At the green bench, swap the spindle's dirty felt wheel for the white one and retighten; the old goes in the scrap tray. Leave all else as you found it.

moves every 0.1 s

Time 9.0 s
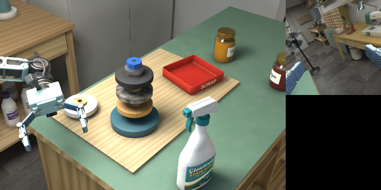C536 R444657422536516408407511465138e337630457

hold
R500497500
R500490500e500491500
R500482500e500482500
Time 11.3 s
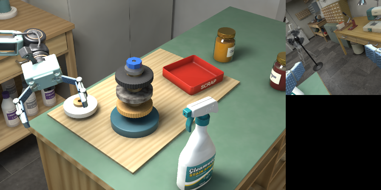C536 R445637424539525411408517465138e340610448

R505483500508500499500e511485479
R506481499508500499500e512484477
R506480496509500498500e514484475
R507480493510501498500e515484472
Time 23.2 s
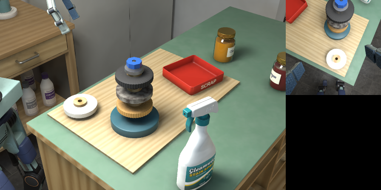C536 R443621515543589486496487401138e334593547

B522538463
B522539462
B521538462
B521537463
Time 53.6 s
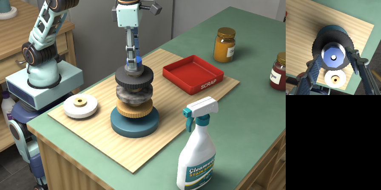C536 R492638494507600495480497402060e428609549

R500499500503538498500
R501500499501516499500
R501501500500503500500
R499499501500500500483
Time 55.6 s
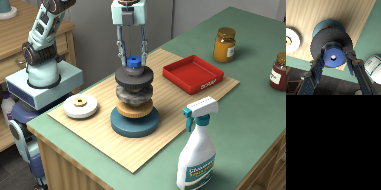C536 R492638494508600495600493501047e426610546

R500499500497446503500
R500500501496446504500
R500500500496446503500
R500500500496447503500
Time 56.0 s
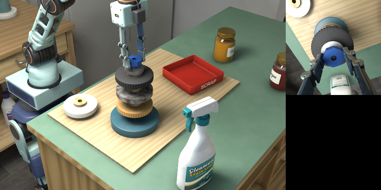C536 R492638494507600495567499574047e425610545

R500500500496446503500
R500500500497446503500
R500500500496445503500
R500500500496446503500
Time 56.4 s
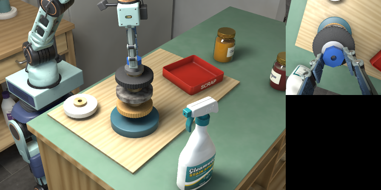C536 R492638494507600496491505600047e425611543

R500500500496446503500
R500500500496446503500
R500500500496446503500e497502493
R500500500496446503500
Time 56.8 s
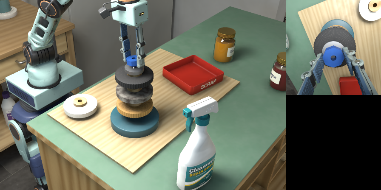C536 R492638494507600495421509561046e424611542

R500500500497447502500
R500500499497447502500
R501500500496446503500
R501500500496446503500
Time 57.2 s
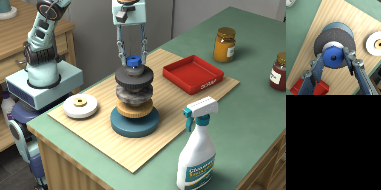C536 R492638494507600496401506484046e423612540

R500499500496446503500
R500499500496447502504
R501499500498462501500
R501498500499484501500
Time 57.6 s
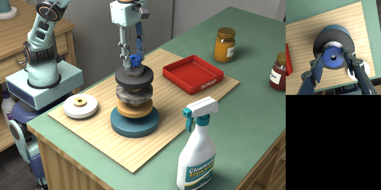C536 R491637494508600495437501422046e423613539

R501498500
R501499500500500500500
hold
hold
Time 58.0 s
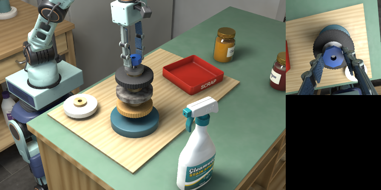C536 R491637494507600496439501421046e424613539

R500493500499500498500
R500485501497500497500
R500479505496500496500
R498480512497501497500
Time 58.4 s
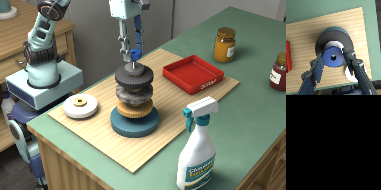C536 R492631495511599492439500421046e423612540

R494490526501502501500
R491503539504502504500e480485512
R491515541503502504500e468480517
R491523540502503502500
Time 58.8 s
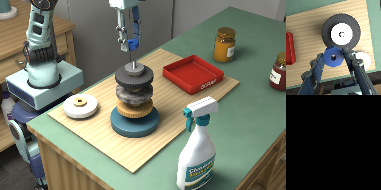C536 R489632509507600494437500422046e414604547

R491530539501503500500
R492536536501503499500
R493541532501503500500
R494543528500503501500
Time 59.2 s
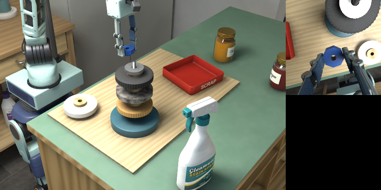C536 R485647525507600494433500426046e401596562

R495546525500504500500
R495547521500504500500
R495549517500503500500
R497548513501503500500
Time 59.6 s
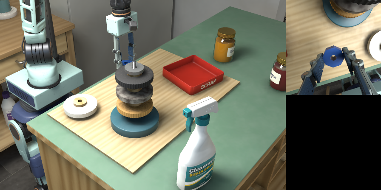C536 R483668535506600493429500430046e398594573

R498549510
R498548507500502500500
R499540504
R500531502500502499500
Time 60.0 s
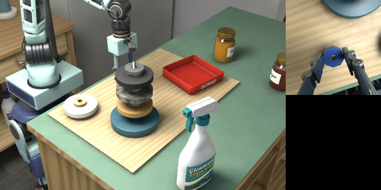C536 R482689538505600494427500432046e399594571

R500521501
R500514500
R500510500
R500509500
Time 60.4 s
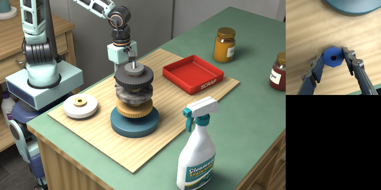C536 R482696538506600494426500433046e400595568

R499505500
R499504500
hold
hold
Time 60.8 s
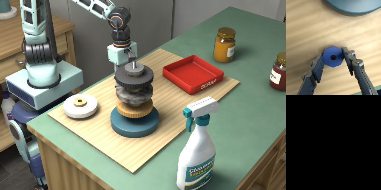C536 R482697538506600494426500433046e400595567

R500500500
hold
hold
R500500500
R500500500500500500519
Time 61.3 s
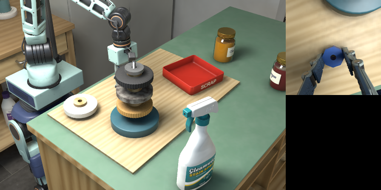C536 R482697538506600494426500433046e400595567

hold
hold
hold
hold
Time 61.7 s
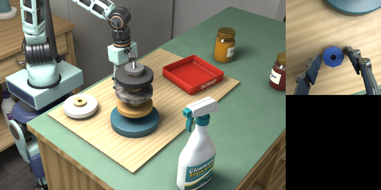C536 R482697538506600494426500433065e400595567

hold
R500494500
R499486500499500500500
R499473499498501499500
